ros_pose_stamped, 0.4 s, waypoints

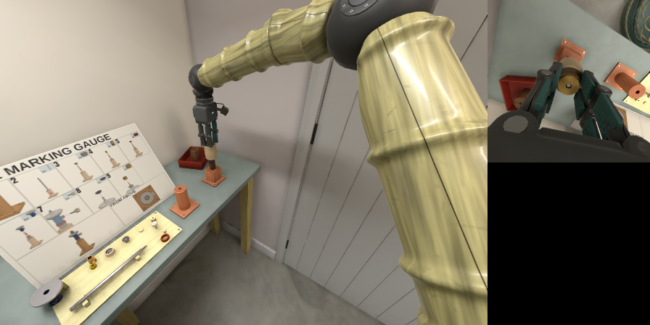R 774 196 210, 1 1 -100, -95 31 -1, 30. Base. Camera 139 7 537, 83 6 -56, 8 -100 0
pose: {position: {x: 0.7744, y: 0.1964, z: 0.2104}, orientation: {x: -0.587, y: 0.809, z: 0.000, w: 0.006}}
gripper: {position: 0.0303}
base: {forward: 0.0000, left: 0.0000, turn_left: 0.000}

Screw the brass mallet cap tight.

pose: {position: {x: 0.7737, y: 0.1962, z: 0.2101}, orientation: {x: -0.572, y: 0.820, z: -0.001, w: 0.005}}
gripper: {position: 0.0713}
